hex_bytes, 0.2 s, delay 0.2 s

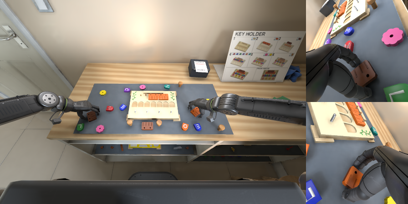R 230 544 326, 1 100 0, -59 0 81, 55, tips 13 5 104, 20 73 105, 5 73 105, -8 34 55, -18 33 50. L -332 544 304, 0 100 0, -88 0 -47, 54, tips 13 -6 105, 20 -73 105, 6 -72 105, -9 -34 55, -18 -32 50. Base. Head 0 54. Camera 565, 0 81 59, 100 0 0

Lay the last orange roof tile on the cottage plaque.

8008008008008008009DA8018208018007EE8018007D1800800800800800800800800800800800800800525800800800800800800800800800800800800800800800800800800800800
